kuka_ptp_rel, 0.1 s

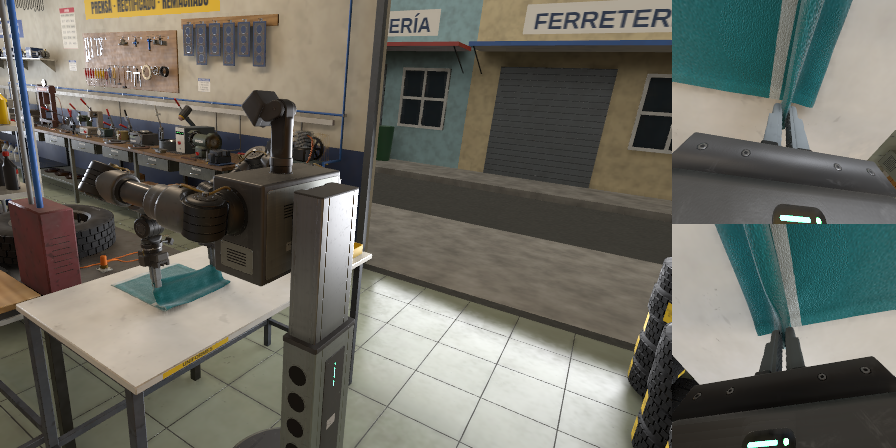R joints 97 16 -123 94 -60 10 78, 510 -155 86, -9 0 -100, 100 -1 -9, 7. L joints 97 8 -122 89 -60 13 80, 513 103 87, -10 0 -100, -100 1 10, 7. Torso joints 770. Base. Camera -705 917 757, 50 -82 -29, -84 -54 7

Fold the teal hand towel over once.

R: PTP_REL {A1 -0.79, A2 -0.54, A3 -0.38, A4 -2.16, A5 0.38, A6 0.30, A7 -1.30}
R: GRIP(7.5)
L: PTP_REL {A1 -0.78, A2 -0.45, A3 -0.48, A4 -2.16, A5 0.46, A6 0.29, A7 -1.38}
L: GRIP(7.7)
